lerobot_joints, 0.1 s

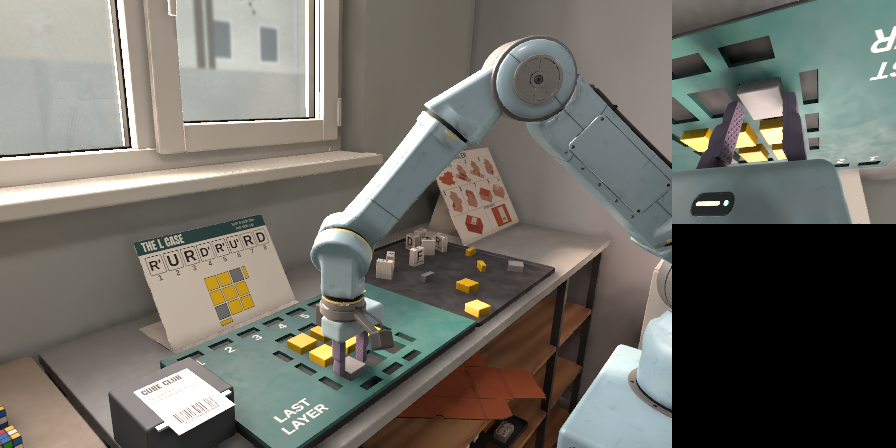R joints -40 42 -2 101 -9 43 25, 471 330 41, 0 0 -100, -1 100 0, 42. Torso joints 428. Camera 40 817 445, 65 -71 -26, -73 -68 1
{"j1.pos": -40.2, "j2.pos": 41.7, "j3.pos": -2.0, "j4.pos": 100.7, "j5.pos": -8.9, "j6.pos": 43.4, "j7.pos": 25.1, "grip.pos": 58, "t1.pos": 428.4}

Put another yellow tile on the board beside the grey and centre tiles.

{"j1.pos": -39.0, "j2.pos": 39.0, "j3.pos": -2.1, "j4.pos": 101.8, "j5.pos": -9.6, "j6.pos": 45.3, "j7.pos": 23.6, "grip.pos": 58, "t1.pos": 428.5}
